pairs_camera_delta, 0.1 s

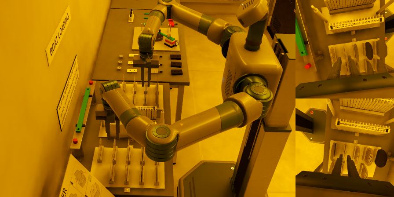R -10 -78 1770, -1 77 63, -100 -3 1, 18. L -151 167 1462, -2 77 63, 100 3 -1, 28. Base. Camera 1191, 2 -77 -63

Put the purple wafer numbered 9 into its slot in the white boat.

R: position x=+0 y=+4 z=+4 rotation rx=-0.1 ry=+0.0 rz=+0.0 | L: position x=+1 y=+7 z=+5 rotation rx=+0.0 ry=-0.2 rz=+0.2 grip=-9 | base forward=+0 left=+0 turn_left=+0.0
